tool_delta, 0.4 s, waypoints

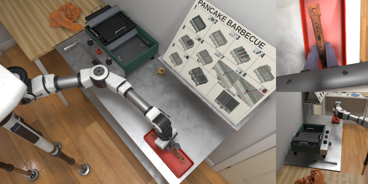R 157 1069 265, 26 94 -22, -67 1 -75, 17. Base. Camera 1133, 0 88 47, 100 0 0

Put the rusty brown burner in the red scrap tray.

R499503540499501503483
